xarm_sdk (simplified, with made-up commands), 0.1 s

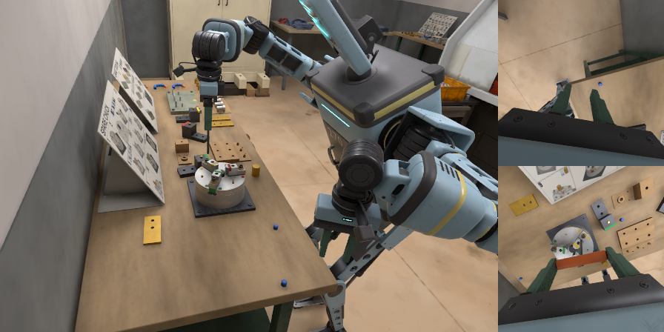R 548 -74 257, 1 0 -100, -18 -98 0, 89. L 383 428 182, 0 0 -100, 87 -49 0, 36. Base. Camera 714 813 661, -28 -80 -53, -96 28 8
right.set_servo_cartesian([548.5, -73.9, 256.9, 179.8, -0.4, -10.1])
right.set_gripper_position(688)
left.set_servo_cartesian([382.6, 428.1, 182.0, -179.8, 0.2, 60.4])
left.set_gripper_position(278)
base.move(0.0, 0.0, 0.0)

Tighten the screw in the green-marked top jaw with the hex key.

right.set_servo_cartesian([549.3, -60.8, 259.8, 179.4, -0.2, 16.4])
right.set_gripper_position(611)
left.set_servo_cartesian([383.0, 428.0, 182.1, -179.8, 0.3, 60.4])
base.move(0.1, 0.0, 0.0)
